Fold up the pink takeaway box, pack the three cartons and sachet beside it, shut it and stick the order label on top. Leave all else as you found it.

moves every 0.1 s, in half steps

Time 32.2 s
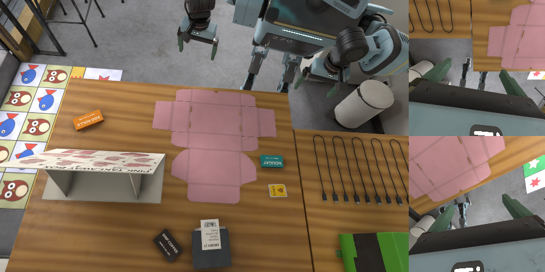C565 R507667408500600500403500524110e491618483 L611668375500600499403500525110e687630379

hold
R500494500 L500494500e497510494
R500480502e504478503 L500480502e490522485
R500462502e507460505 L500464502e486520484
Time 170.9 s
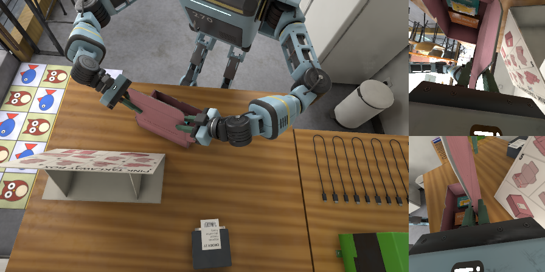C565 R459685355579550465460500408008e406665450 L495674340421550535460500409027e600653366

L574454464
L577454452500496500500
L556474427500482500500
L527504409500468500500
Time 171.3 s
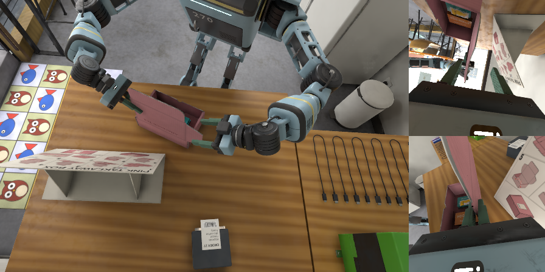C565 R460685355579550465460500408008e406665450 L508666327418550527468500405067e607648367

L506542414500460500500
L497570433500456498500
L497578463500460500500
L499570490500470500500e531518510
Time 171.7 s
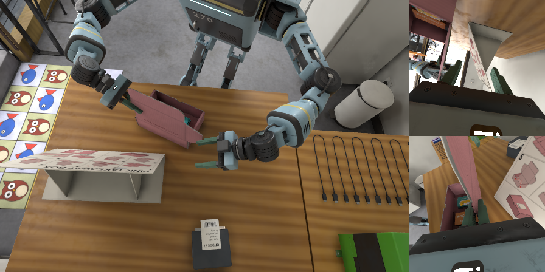C565 R459685355579550465460500408008e406665450 L508681315413550502497500400067e609653368

L500540502500484500500e523506509
L500512502e508500503
hold
hold
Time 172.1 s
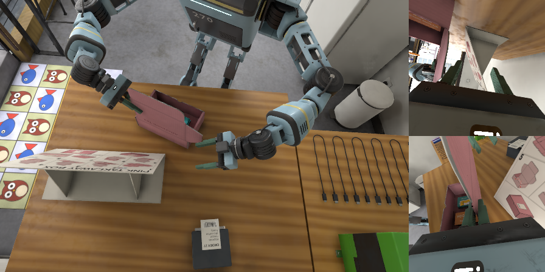C565 R459685355579550465460500408008e406665450 L508684315413550498502500400067e612654369

L505500523500502500500
L508500545500504500500
L508498558500506500500
L502498559500510500500
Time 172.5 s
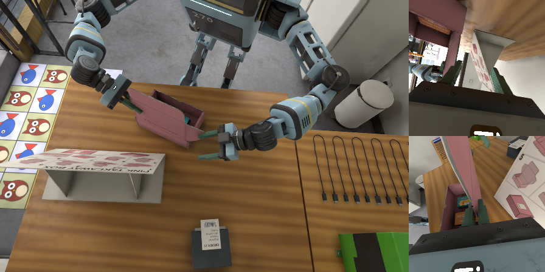C565 R459685356579550466460500408008e406665450 L510684325413550501499500400066e618653371

L484500556500526500500
L466500554500544500500
L453500546502550500500
L446500539502546500500
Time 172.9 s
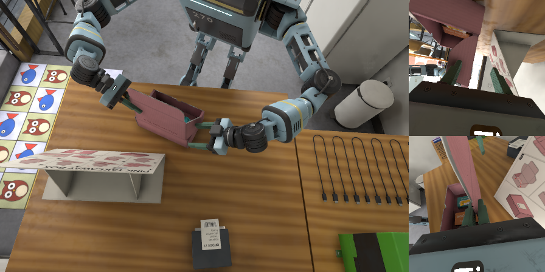C565 R459685356579550465460500408008e406665450 L503684335418550528468500405067e611656369

L443500535500530500500
L446500529500514500466e453498490
L465500517500506500500e473496494
Le490498499
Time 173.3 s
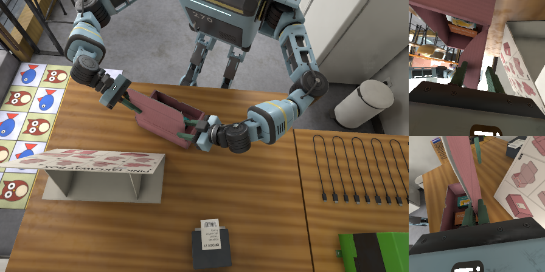C565 R459685355579550465459500409008e406665450 L494684340422551537458500409036e600656366

hold
L496500499
L477500509
L459500519500500502468
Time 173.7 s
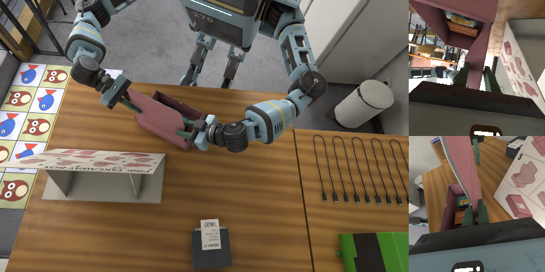C565 R459685355579550465459500409007e406665450 L491684341422550536458500409033e599656366

L468500516
hold
hold
L500500498500498500500
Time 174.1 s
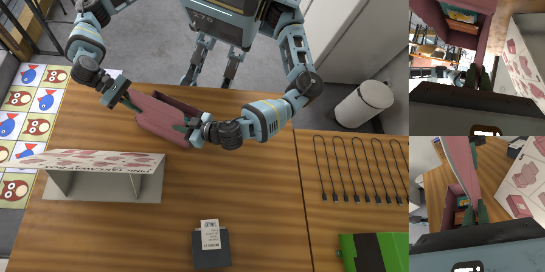C565 R459685355579550465460500408008e406665450 L489684343422550537457500410009e596656366

hold
hold
R505500507492502503500e488498514 L501500504491498505500
R508502515481500507500 L504502513481498509500
R511504524470500512500 L509504521470496514500
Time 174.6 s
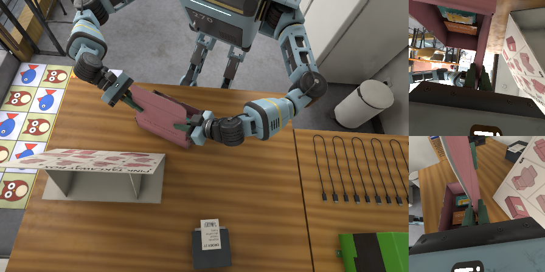C565 R460685357577550460460489409008e404665453 L490684345419550532457489410009e599657366

R514506528462500515500 L512506528463496517500
R516512530457500516500 L512512530457498518500
R516514532455498518500e474516555 L512514530455498520500e556508518
R516518532453498518500e479516554 L512518530455498520500e552510519
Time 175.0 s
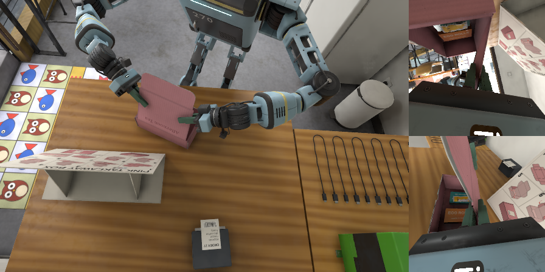C565 R463687364569545444464454419008e398668464 L493687352412545516462454420009e612659370

R516520530453498518500e483520550 L512520528455500520500e546516520
R515520526460498515500 L511520524459500519500e538520519
R511520522466498512500 L507520519467500518500e528518516
R508516515472500510500 L504516515474498515500e520516513
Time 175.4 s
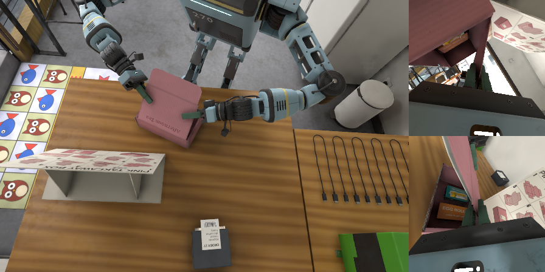C565 R466691369565535432472428436008e395672474 L495691357407536504470428437009e620662374

R507512511479500507518 L503512510481498509500e515516510
R505508507 L501508504491498507500e505508505
R500504500498500500500
R498500498
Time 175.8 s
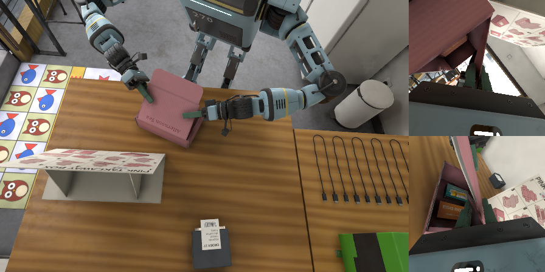C565 R466693370564532430474423441026e395673476 L495692357405532501473423442008e622664375

R494500501
R470500512
R442500524
R423500534
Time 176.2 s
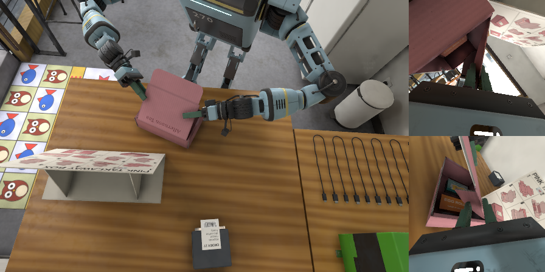C565 R458693374564532430474423441026e393674482 L495692357405532501473423442008e622664375

R423496534502500500540
R445476517512502504540
R476454495523502507540
R507450477533502513535
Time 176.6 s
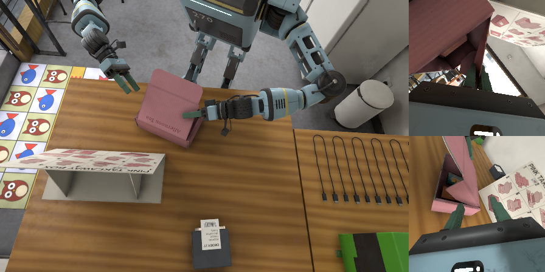C565 R448686376562543434476430433067e391669487 L495692357405532501473423442008e622664375

R529458466542504518500e506432414
R548458458548508521500e521422388
R565456456551512523500e542418372
R580458462551518525500e563414367
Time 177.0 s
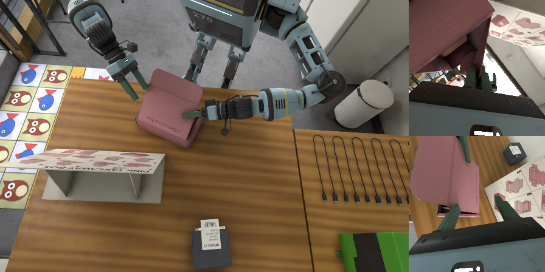C565 R460676368549572452480456413080e396653464 L495692358405532501473423442008e622664375

R589460472549520527500e580410376
R594466480547524527500e596410386
R594470489547526527500
R590478494545526526500
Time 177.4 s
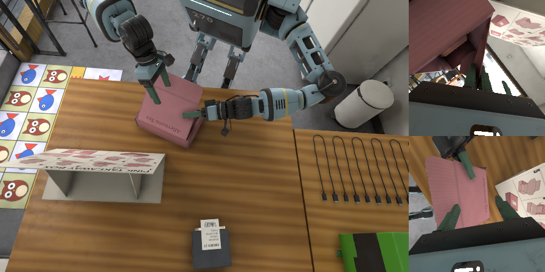C565 R481669364526594476469485406080e416634438 L495692358405532501473423442008e622664375

R581488499539524524500
R562510502530518518500
R540526501519512511500
R518520500509506505500
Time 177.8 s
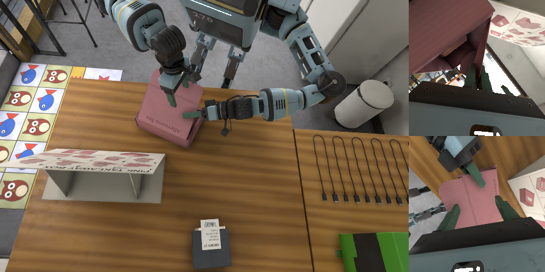C565 R493672364513599494459500409080e437629426 L495692358405532501473423442008e622664375

hold
hold
hold
hold
R504514517
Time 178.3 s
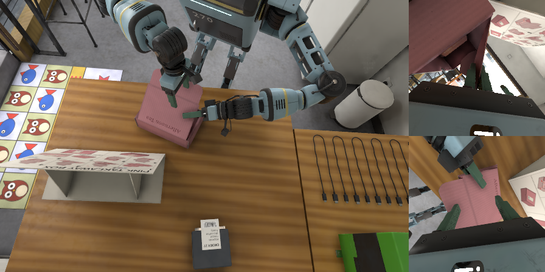C565 R493672364513599494458500409080e438629426 L495692358405532501473423442008e622664375

R508528533500498500500e477506509
R510538534e477512509
R509546525500498500500e483518504
R506554513498498502500e488520502
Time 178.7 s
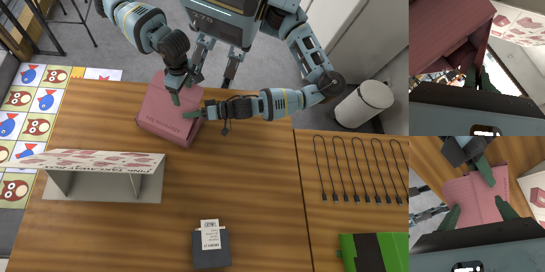C565 R495681370513599493459499409080e434631427 L495693358405533501473423443009e622664375

R500556500491500505500
R492552485479502509500
R486546470470504512500
R481534461474504511500
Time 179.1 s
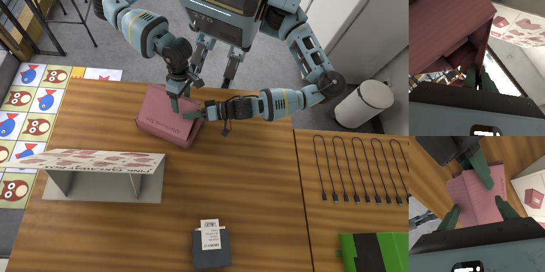C565 R493690366506597478458482411080e432634428 L495693357406533501473423442009e622664375

R481524461483502508500 L500496502502500502500
R489522476 L501500506493502505500
R497524494495500503500 L503508510485502508500
R500528500 L504510515483502508500
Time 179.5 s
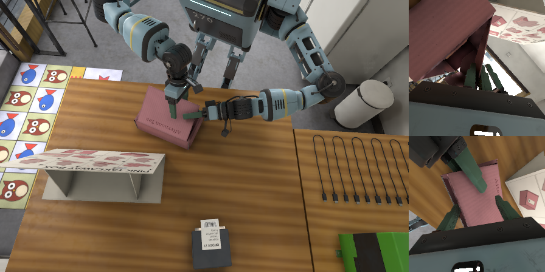C565 R492694363503596473458477412081e432636427 L496694358404529498476418449008e623665375

R500528502 L504512517483502508500
R498526502 L502512516483502510500
R498524502 L502512516483504510500
R499522504e500504500 L502514514483504508500
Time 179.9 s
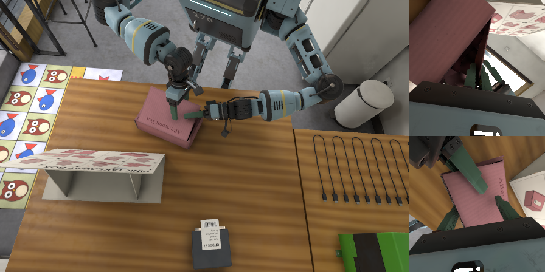C565 R493699365503596473458477412081e431639427 L496697359403522494482410461008e625670378

R501518508 L502514514483502508500
R501502520 L503510510489502505500
R500488532 L501506508
R501488536
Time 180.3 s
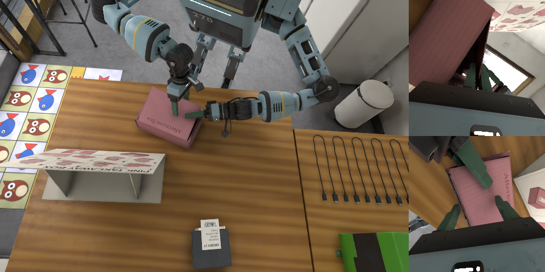C565 R493699370503596472458476413080e429638428 L497698360402519494484407467008e626676380

R507496537
R505500521 L499502504500500500500
R501500506
hold
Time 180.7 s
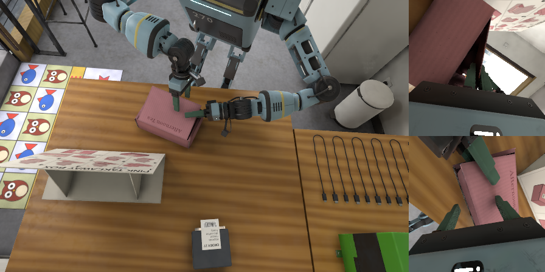C565 R494699374503596472458475413080e428637429 L497698361402519494484407467008e626675380

hold
L498498498500500500522
L503494496
L527490494
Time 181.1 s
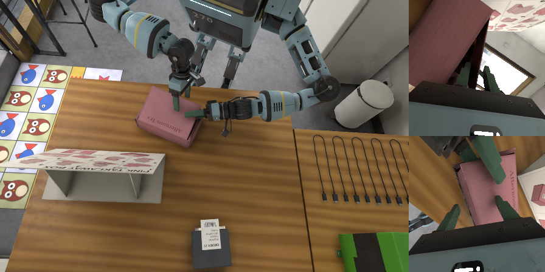C565 R494699374503596472458475413080e428637429 L498697360402519494484407467031e626675380

L558490492
L580490489
L586490490
L580492489
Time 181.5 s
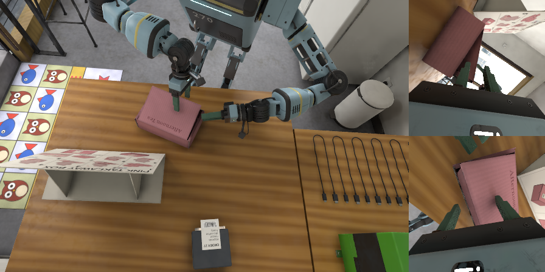C565 R494699374502596472458475413080e428637429 L515695358402519493484407467030e638679392

R500504502 L566492491
R501514504 L537494495
R503524506
R503530508e505508497 L500500500
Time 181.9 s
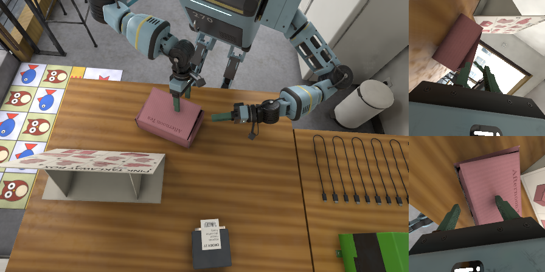C565 R494702375502596472458475413080e428639429 L522694357402519494484407468030e644678397

R503528506
R501518504
hold
hold
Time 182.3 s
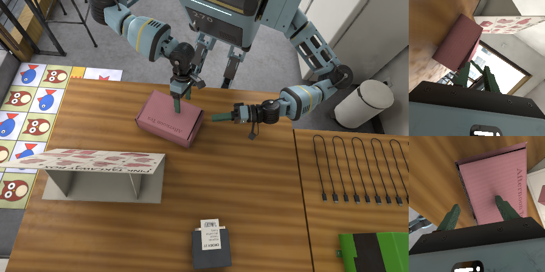C565 R495705375502596472458475413081e428640429 L522694357402519494484407467030e644678397

R502510502
R502520502
R500524500
R500522500
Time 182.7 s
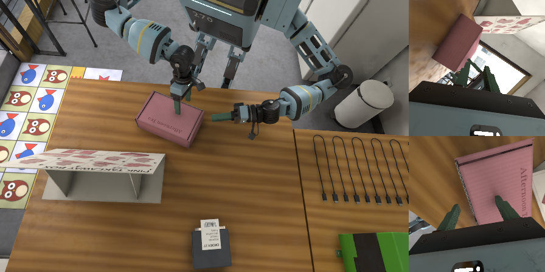C565 R495709376502596472458475413080e428642429 L522694357402519494484407468030e644678397

R500514500
hold
hold
R501488504 L505504466501492494500
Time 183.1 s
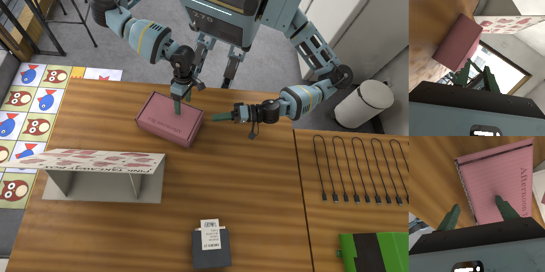C565 R495709376502596471458474413081e428642429 L522694356402519493484407467030e644678397

R502468512 L509504435502482486500
R512462532 L514502409500476482500
R523468556500502498500e495474505 L519500394499472480500
R526470562e501472504 L518494383498468482500e477452459
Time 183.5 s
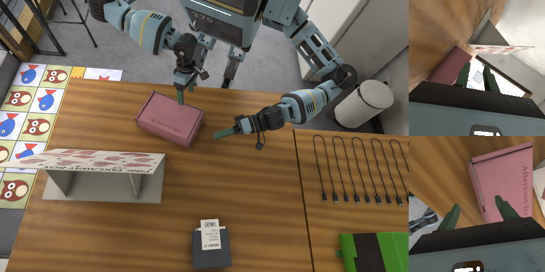C565 R498701385503596471457475413080e427637430 L525695335409532475478409464030e642671391

R523474554502500500500e504478503 L518490379498466482500e471460460
R514484530502498500500 L517488377496466481500
L517494379496464481500
R500500500 L514494381495460479500
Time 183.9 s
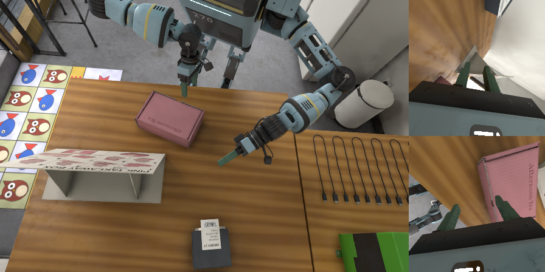C565 R501698390503596472458476413080e428634430 L528693308424543451476412460030e634665382

L512496385495454477500
L507504392495448475500
L501514403495448475500
L491524416496460481500
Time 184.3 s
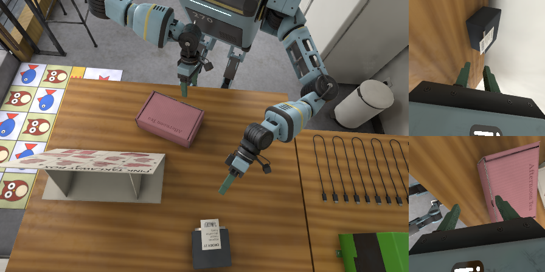C565 R501698390503596472458476413080e427634430 L529694285455552427476414454030e618668374

L485530433498474488500
L489524462
L495510489500496498500
hold
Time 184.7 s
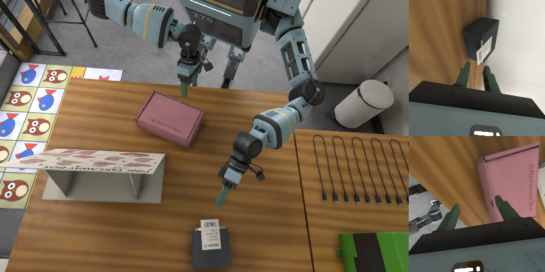C565 R501698390503596472458476412080e427635430 L527697278463553424476415453030e607670370

hold
hold
hold
L494516483
L490530466
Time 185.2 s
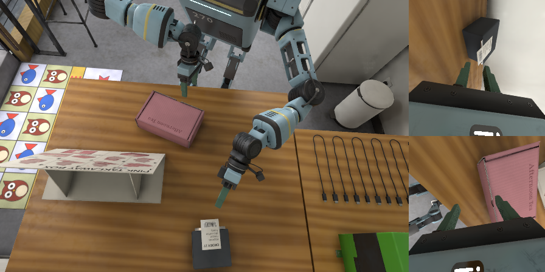C565 R501698390503596472458476413080e427635430 L527699277463553424477415453030e605671370

L484530457
R500500500 L482522455
L483514459
L486510468
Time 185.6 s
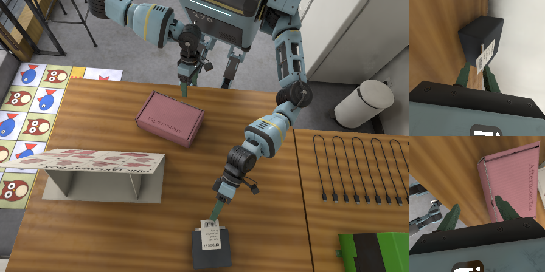C565 R501698390503596472458476413080e427634430 L523704267463553424476415452030e593671368

L492504483
hold
hold
L500500500500498500470
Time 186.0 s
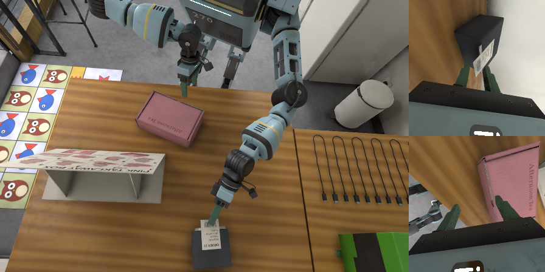C565 R501698390503596472458476413080e427634430 L522705265463553424477415452030e590671368

hold
hold
hold
hold
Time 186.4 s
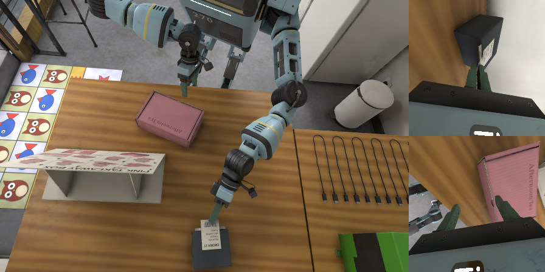C565 R501698390503596472458476413080e427634430 L522704265463553423477415452004e590671368

hold
L502500500
L504480503
L505458509
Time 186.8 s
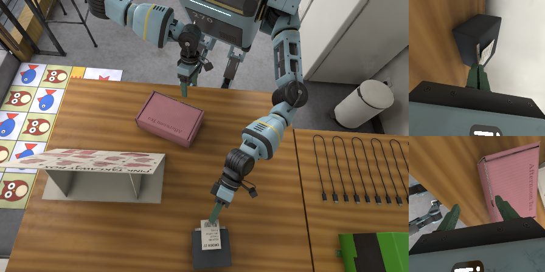C565 R501698390503596472458476413080e427635430 L522701265463552423478414453000e591670368

L508448513e525470495
L504436513
L503460508
L500488502
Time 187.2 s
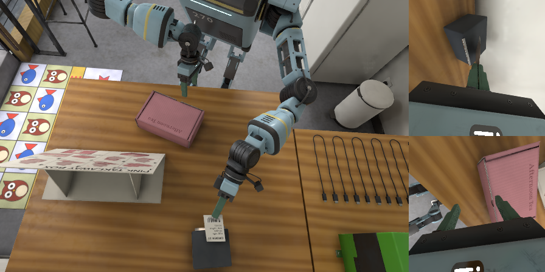C565 R501698390503596472458476413080e427634430 L523691268464553423477415452000e596665367

hold
hold
R484490482506498501460 L490494529504516501500
R467480459514496502460 L478486560508534501500
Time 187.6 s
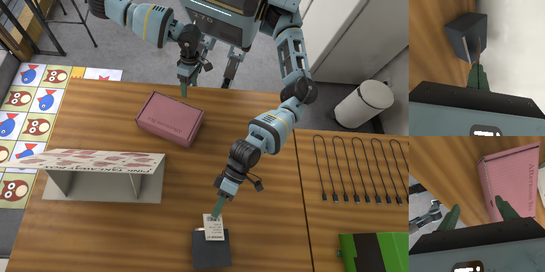C565 R499698389503597474459477412077e427634430 L522690270460554426475416452000e597665367

R452468441524496503460 L471484583512548504500
R443460432530496504462 L462484600514558504500
R444452426526498504500 L461488610513562506500
R449454426520498503500 L461492612513564508500
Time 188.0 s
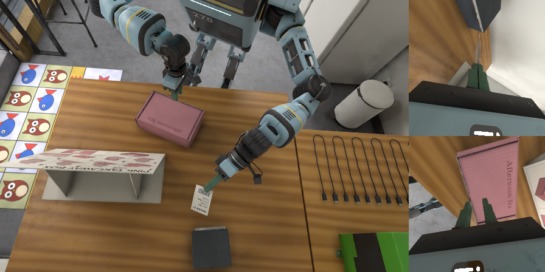C565 R488689374501600493461494408024e430633429 L515687291434558453458419459000e608664369

R461484442512498504500e533498482 L461496610511566508500
R473516460506500503500e522508487 L461498610509566509500
R485518480e509508493 L463504606507566511500
R495506493500500500500 L466508604507566511500
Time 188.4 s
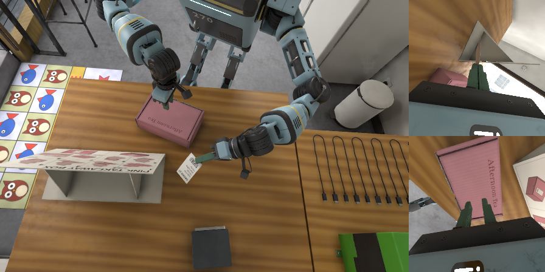C565 R482689365500600500462500407024e435634426 L507687315417555494447418477000e609669371

L468504601507566511500
L470506599507566509500
L471504593505566509500
L471504591507566509500
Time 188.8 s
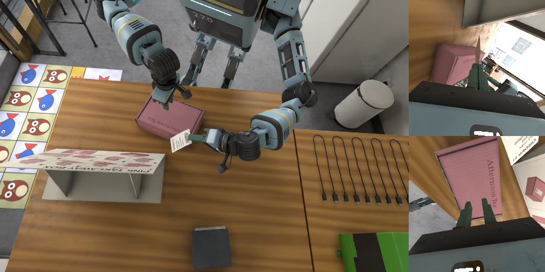C565 R481689365500600500462500407024e435634426 L501688336421548537448415501000e599673370

L474506587507564507500
L477510582505560505500
L478518570506548503500
L483526552504536501500
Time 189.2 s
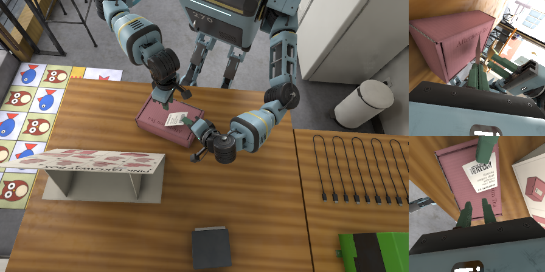C565 R481689365500600500462500407024e435634426 L496691354443543570456412518000e583674369

L492518529502520500500
hold
hold
hold
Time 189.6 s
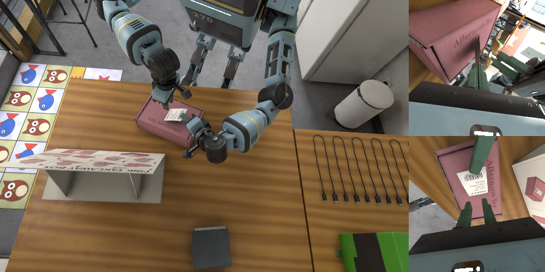C565 R482689365500600500462500407024e435634426 L495693357449542575458412521000e579675369

R498526500 L497516504
R496554499 L493532507
R496564499 L493538509
R496560501 L495530507
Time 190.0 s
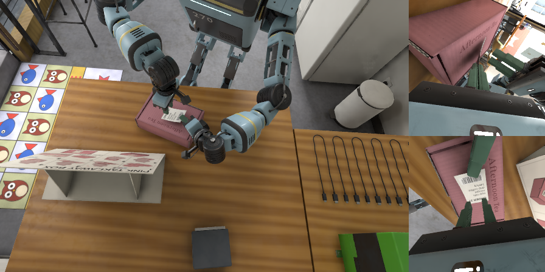C565 R481698365500600500462500407024e434639426 L494698359449542575458412521000e579678370

R498554502e501522496 L497518506
R498546502
R500526500
hold
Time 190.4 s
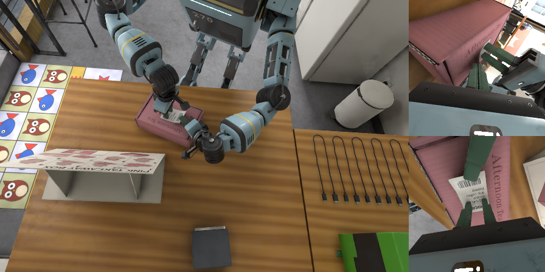C565 R480706365500600499462499407024e433643426 L493701359449542575458412521000e578679371

hold
L500500500500500500514
hold
hold
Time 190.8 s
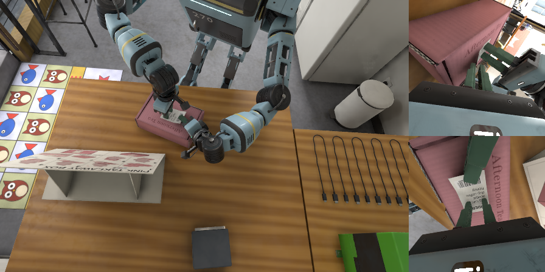C565 R480706365500600499462499407024e433643426 L493701360449542575458412521015e578679371

hold
L510498487
L522494469
L535492454
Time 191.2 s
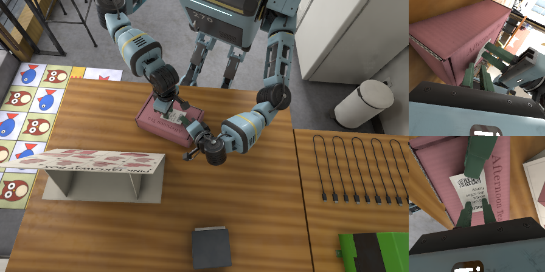C565 R480706365500600499462499407024e433643426 L496700357449542575458412521015e578678370

L539492449
L530492460
L513496482
hold
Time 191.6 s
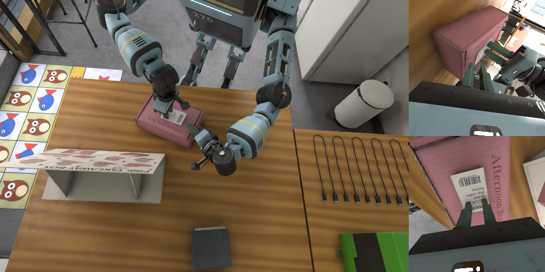C565 R480706365500600499462499407024e433643426 L502698349449542575458412521015e577674369

L500502498
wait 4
L498502498
hold
L498502498
